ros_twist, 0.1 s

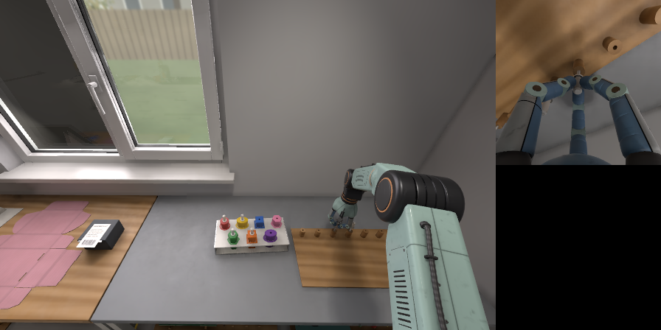R 597 -165 101, 0 1 -100, 91 42 0, 7, tips 0 -12 146, 9 5 147, -10 6 147. Base. Camera 57 213 799, 81 3 -58, 4 -100 0

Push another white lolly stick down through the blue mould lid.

twist: {linear: {x: 0.000, y: 0.000, z: 0.050}, angular: {x: 0.00, y: 0.00, z: 0.00}}
gripper: {position: 0.000}
thumb: {thumb_x: 0.000, thumb_y: 0.000, thumb_z: 0.000}
index: {index_x: 0.000, index_y: 0.000, index_z: 0.000}
middle: {middle_x: 0.000, middle_y: 0.000, middle_z: 0.000}
cmd_vel: {linear: {x: 0.000, y: 0.000}, angular: {z: 0.00}}
